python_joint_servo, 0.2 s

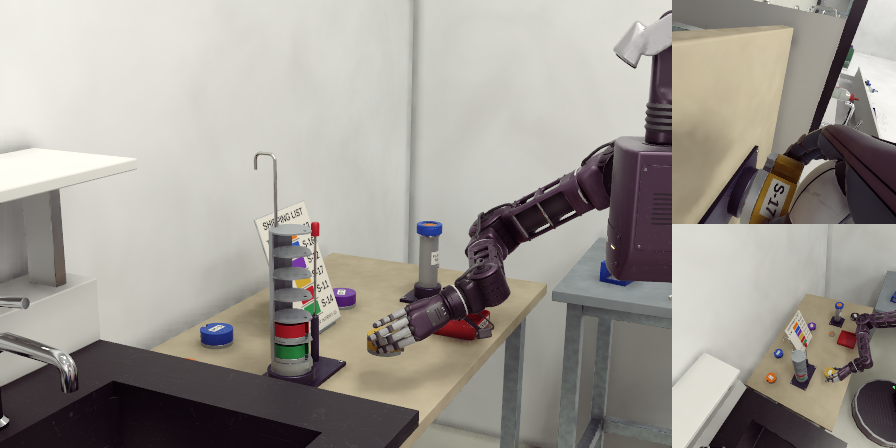R joints 55 27 -93 117 -13 -71 13, 496 21 88, 82 -30 -49, 35 94 0, 61, tips 13 6 105, 18 79 105, 3 80 105, -13 107 94, -28 92 83. Torso joints 650. Base. Camera 391 1507 678, 13 -96 -24, -99 -14 0
arm.servo_j([0.957, 0.478, -1.615, 2.036, -0.222, -1.238, 0.220])
arm.gripper.move(0.061)
arm.move_thumb(0.013, 0.006, 0.105)
arm.move_index(0.018, 0.079, 0.105)
arm.move_middle(0.003, 0.080, 0.105)
arm.move_ring(-0.013, 0.107, 0.094)
arm.move_little(-0.028, 0.092, 0.083)
torso.move(0.650)
base.move(0.000, 0.000, 0.000)

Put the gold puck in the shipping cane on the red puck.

arm.servo_j([1.075, 0.381, -1.558, 1.908, -0.070, -1.188, 0.167])
arm.gripper.move(0.047)
arm.move_thumb(0.013, 0.027, 0.103)
arm.move_index(0.018, 0.065, 0.106)
arm.move_middle(0.003, 0.073, 0.104)
arm.move_little(-0.029, 0.095, 0.081)
